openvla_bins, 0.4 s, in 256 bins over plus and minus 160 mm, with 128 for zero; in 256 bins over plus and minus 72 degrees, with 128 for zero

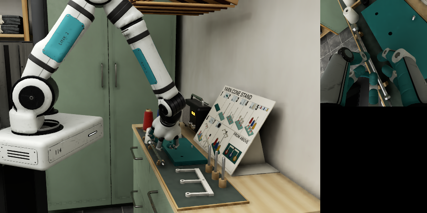R 14 132 1206, -9 56 82, 21 82 -54, 35, tips 0 -25 146, 24 -8 147, 15 20 147, -15 20 147, -24 -8 147. Base. Camera 463, 1 -98 -20

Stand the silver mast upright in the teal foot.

107 129 166 125 126 135 56 128 128 128 128 128 128 128 128 128 128 128 128 128 128 128 128 128 128
